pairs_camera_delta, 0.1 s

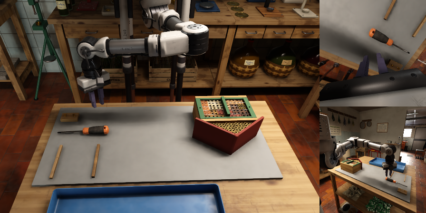R -244 -15 953, -1 83 56, -73 38 -56, 23. Base. Camera 754, 2 -74 -67

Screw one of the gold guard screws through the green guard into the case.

position x=-57 y=-4 z=+10 rotation rx=+4.1 ry=-3.7 rz=-2.4
